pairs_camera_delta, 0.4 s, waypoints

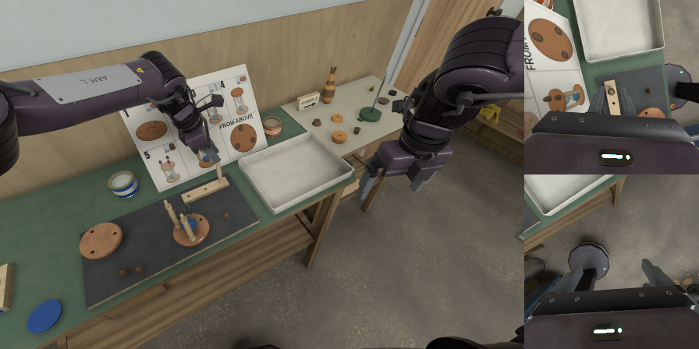R 266 30 505, 0 66 75, 99 -11 10, 110. L -135 -58 692, 33 56 76, 25 73 -64, 26. Base. Camera 635, 0 -66 -75

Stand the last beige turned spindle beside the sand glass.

R: position x=+0 y=+0 z=+0 | L: position x=+0 y=+3 z=+4 rotation rx=+0.1 ry=+0.0 rz=+0.0 grip=-26 | base forward=+0 left=+0 turn_left=+0.0
